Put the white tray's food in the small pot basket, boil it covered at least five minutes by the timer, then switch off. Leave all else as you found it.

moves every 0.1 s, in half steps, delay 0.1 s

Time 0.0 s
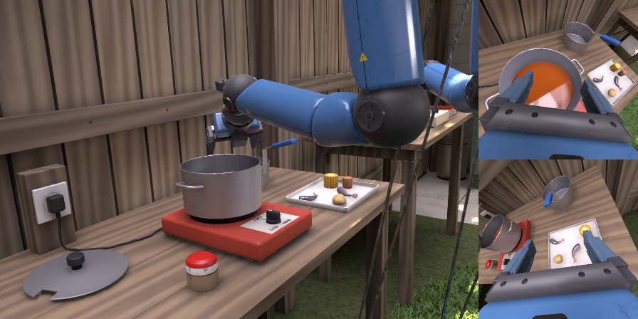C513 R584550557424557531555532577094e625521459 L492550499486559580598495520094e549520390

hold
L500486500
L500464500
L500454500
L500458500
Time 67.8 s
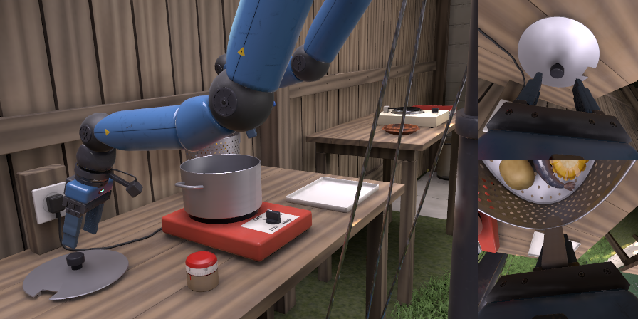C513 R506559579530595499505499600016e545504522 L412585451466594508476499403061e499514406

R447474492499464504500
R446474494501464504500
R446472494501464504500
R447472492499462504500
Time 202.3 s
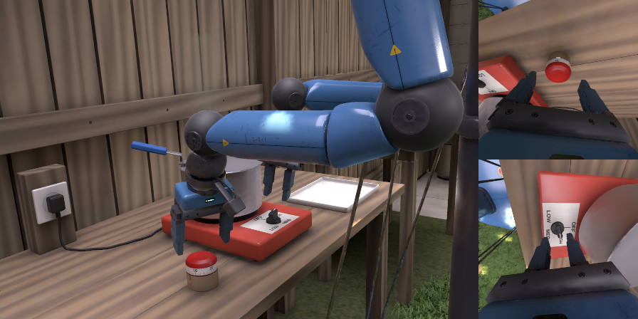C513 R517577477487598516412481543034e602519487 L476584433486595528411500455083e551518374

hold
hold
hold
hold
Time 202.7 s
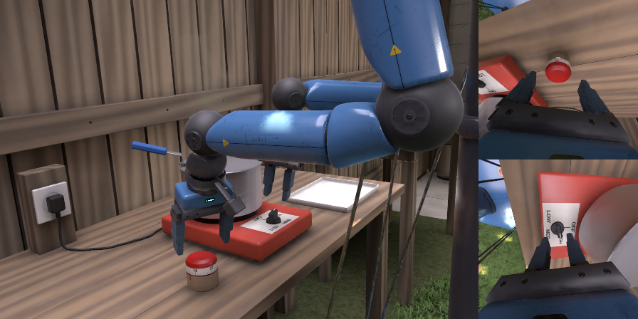C513 R517577477487598516412481543034e602519487 L476584433486595528411500455083e551518374

hold
hold
hold
hold
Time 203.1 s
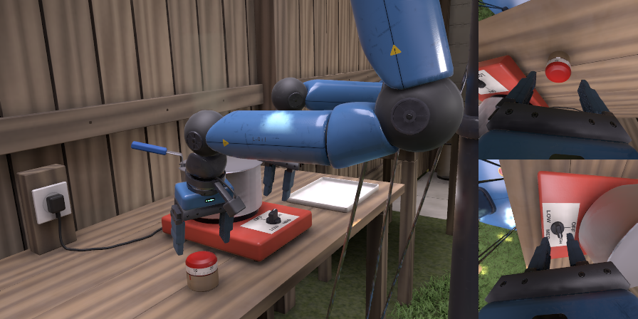C513 R517577477487598516412481543034e602519487 L476584433486595528411500455083e551518374

hold
hold
hold
hold
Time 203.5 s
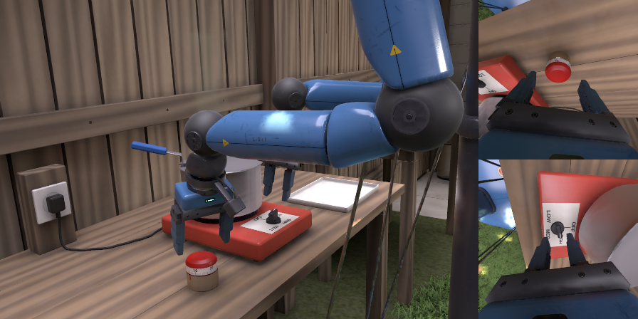C513 R517577477487598516412481543034e602519487 L476584433486595528411500455083e551518374

hold
hold
hold
hold
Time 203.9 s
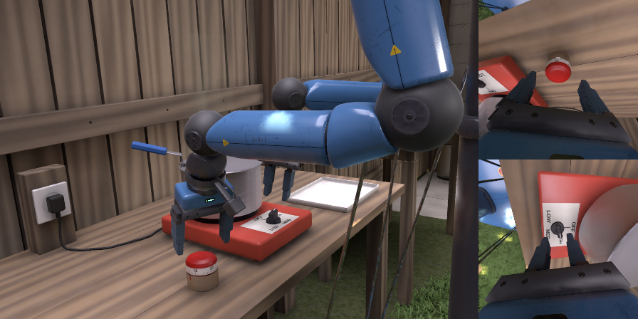C513 R517577477487598516412481543034e602519487 L476584433486595528411500455083e551518374

hold
hold
hold
hold
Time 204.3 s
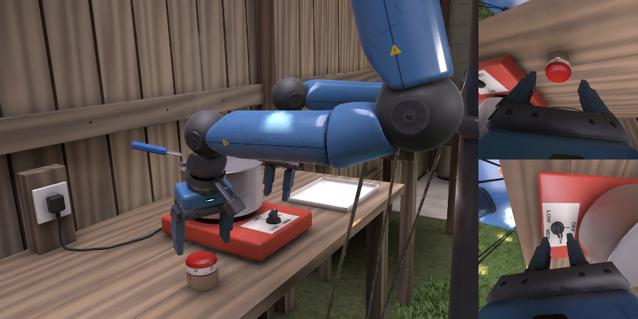C513 R517577477487598516412481543034e602519487 L476584433486595528411500455083e551518374

hold
hold
hold
hold
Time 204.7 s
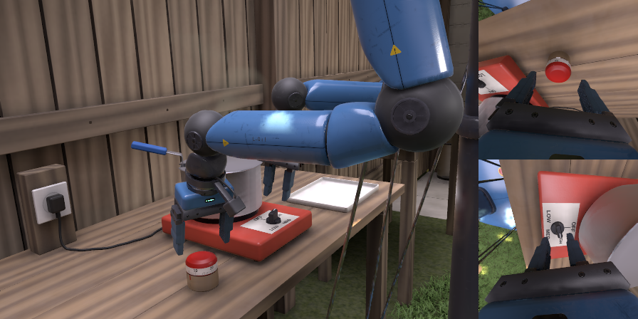C513 R517577477487598516412481543034e602519487 L476584433486595528411500455083e551518374

hold
hold
hold
hold
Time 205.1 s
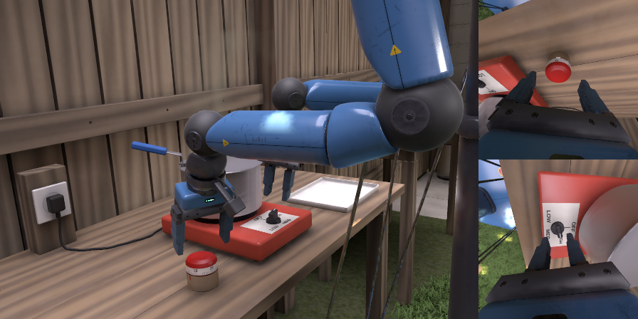C513 R517577477487598516412481543034e602519487 L476584433486595528411500455083e551518374

hold
hold
hold
hold
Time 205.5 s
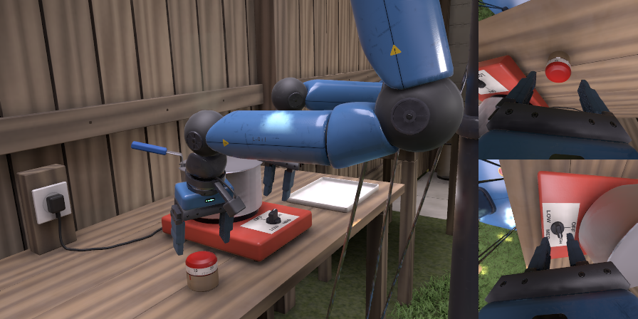C513 R517577477487598516412481543034e602519487 L476584433486595528411500455083e551518374

hold
hold
hold
hold
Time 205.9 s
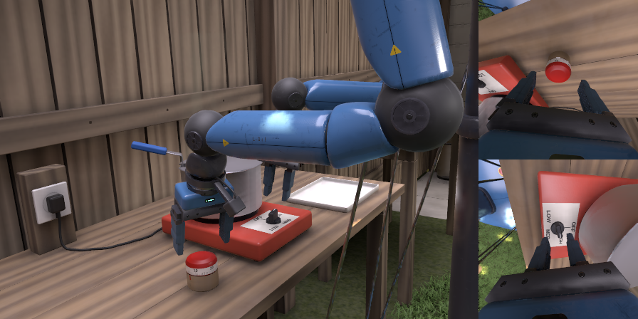C513 R517577477487598516412481543034e602519487 L476584433486595528411500455083e551518374

hold
hold
hold
hold
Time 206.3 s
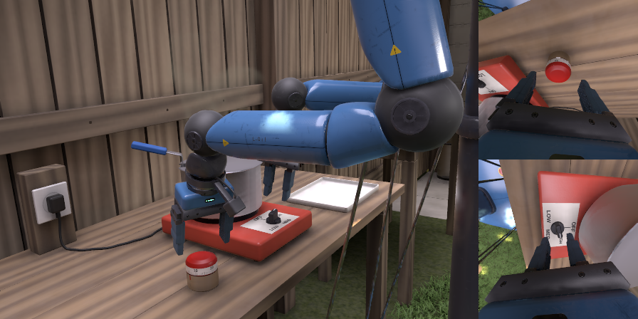C513 R517577477487598516412481543034e602519487 L476584433486595528411500455083e551518374

hold
hold
hold
hold
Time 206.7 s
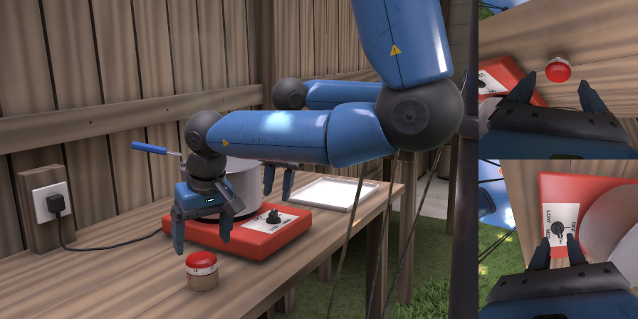C513 R517577477487598516412481543034e602519487 L476584433486595528411500455083e551518374

hold
hold
hold
hold
